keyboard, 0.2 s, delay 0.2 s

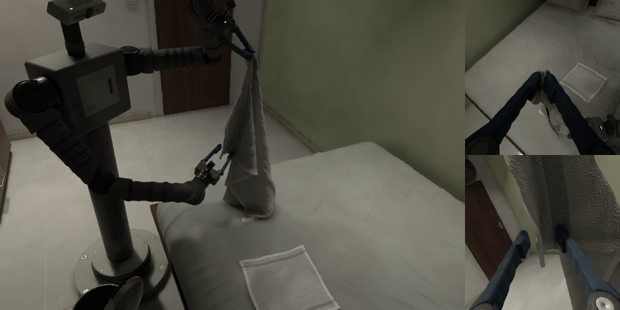R 1 779 1140, 48 -21 85, 87 24 -43, 44. L 79 375 1185, 75 57 -34, -55 26 -79, 5. Camera 1717, 3 57 82, 100 -4 0

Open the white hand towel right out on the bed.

R> x14 L> x5
